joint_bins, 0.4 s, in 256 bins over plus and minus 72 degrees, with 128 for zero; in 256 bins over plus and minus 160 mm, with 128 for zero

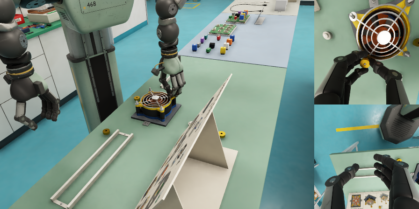R joints 120 79 -123 130 -84 2 25, 366 -386 163, 0 0 -100, -41 91 0, 36, tips 0 -28 145, 23 25 146, 0 26 146, -23 26 147. L joints 108 16 -129 121 -52 -3 -164, 403 81 78, 3 -1 -100, -99 -13 -3, 18, tips 0 15 145, 23 -6 143, 0 -21 147, -23 -1 143. Torso joints 758. Base. Camera 1059 -462 573, -68 49 -54, 62 78 -8

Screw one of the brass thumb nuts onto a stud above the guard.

128 128 128 128 128 128 128 72 128 128 128 128 128 128 128 128 128 128 128 128 128 128 128 128 128 128 127 40 128 141 133 128 128 128 128 108 136 128 137 124 128 128 128 128
